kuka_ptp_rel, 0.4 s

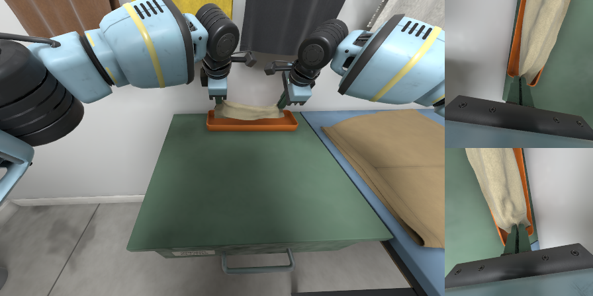R joints 138 33 -92 79 79 -77 -44, 709 -206 900, 46 2 -89, 89 2 46, 3. L joints 141 5 -93 62 80 -80 -31, 702 11 921, 47 0 -88, -88 -1 -47, 2. Torso joints 251. Base. Head 0 45. Camera 242 0 1153, 71 0 -71, 0 -100 0

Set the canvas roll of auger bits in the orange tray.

R: PTP_REL {A1 -1.24, A2 -2.35, A3 0.22, A4 -5.20, A5 -0.19, A6 1.20, A7 -2.73}
R: GRIP(0.0)
L: PTP_REL {A1 -1.27, A2 -2.11, A3 0.11, A4 -5.42, A5 -0.56, A6 1.25, A7 -2.83}
L: GRIP(0.0)
